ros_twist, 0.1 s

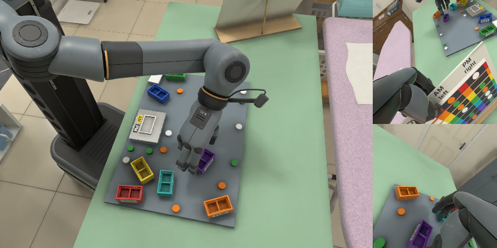R 653 -123 72, -1 0 -100, -10 -99 0, 73, tips 17 2 123, 28 91 125, 6 91 125, -13 40 67. L 591 424 197, -19 25 -95, -59 75 31, 2, tips 17 -39 123, 25 -58 124, 6 -56 125, -14 -43 57. Base. Camera 800 -404 674, -30 46 -83, 86 52 -2

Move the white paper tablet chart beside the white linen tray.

right_twist: {linear: {x: 0.005, y: 0.020, z: -0.009}, angular: {x: 0.00, y: 0.00, z: 0.00}}
right_gripper: {position: 0.073}
right_thumb: {thumb_x: 0.000, thumb_y: 0.000, thumb_z: 0.000}
right_index: {index_x: 0.000, index_y: 0.000, index_z: 0.000}
right_middle: {middle_x: 0.000, middle_y: 0.000, middle_z: 0.000}
right_ring: {ring_x: 0.000, ring_y: 0.000, ring_z: 0.000}
left_twist: {linear: {x: 0.004, y: -0.006, z: 0.030}, angular: {x: -0.10, y: -0.08, z: 0.00}}
left_gripper: {position: 0.016}
left_thumb: {thumb_x: 0.000, thumb_y: 0.071, thumb_z: 0.007}
left_index: {index_x: 0.011, index_y: -0.087, index_z: 0.008}
left_middle: {middle_x: 0.000, middle_y: -0.097, middle_z: -0.002}
left_ring: {ring_x: -0.002, ring_y: 0.002, ring_z: 0.035}
cmd_vel: {linear: {x: 0.000, y: 0.000}, angular: {z: 0.00}}
